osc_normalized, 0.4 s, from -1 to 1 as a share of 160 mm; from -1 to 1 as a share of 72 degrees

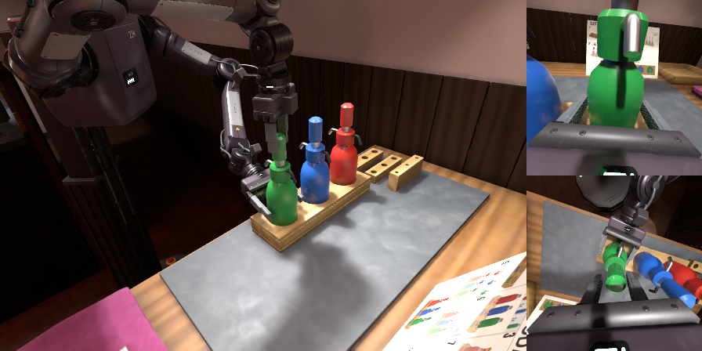R 528 -184 280, 1 0 -100, 38 93 1, 43. L 532 -186 103, 63 -75 -21, -77 -64 -1, 94. Base. Camera 582 -803 585, -13 84 -53, 99 10 -8

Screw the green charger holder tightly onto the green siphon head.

[0.000, 0.002, 0.029, 0.000, 0.000, 0.000, -0.02, -0.020, 0.022, 0.005, 0.000, 0.000, 0.000, -0.88, 0.000, 0.000, 0.000]
